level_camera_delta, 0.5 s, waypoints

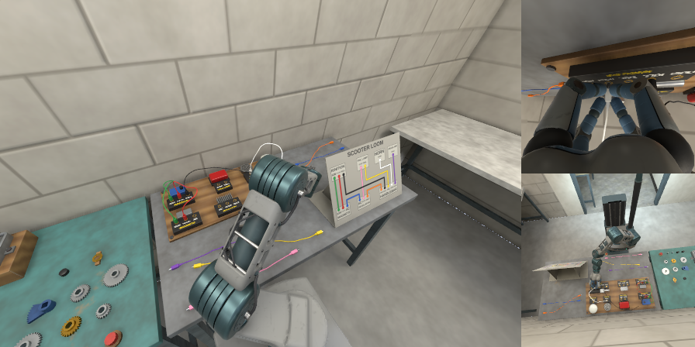R 100 641 659, -12 69 71, -80 -50 35, 18, tips 0 -17 157, 16 0 156, 0 20 157, -19 0 157. Base. Head -28 42. Camera 1555, 0 67 74, 100 0 0

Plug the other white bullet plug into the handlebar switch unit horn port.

R502502492500500500497i500500500m500497499r503500499 B500500500
